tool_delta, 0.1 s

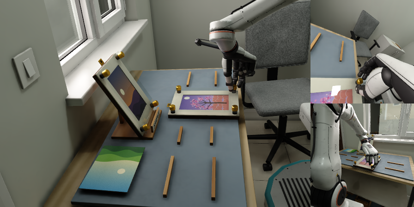R 274 563 1174, -1 100 -2, 66 2 75, 26, tips 21 42 177, 34 90 178, 9 90 178, -14 57 92, -30 56 84. Base. Camera 632, -5 47 88, 99 10 0

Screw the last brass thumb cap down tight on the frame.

R500501498500500450499t500500500i500500500m500500500r500501501l500500500 B500500500
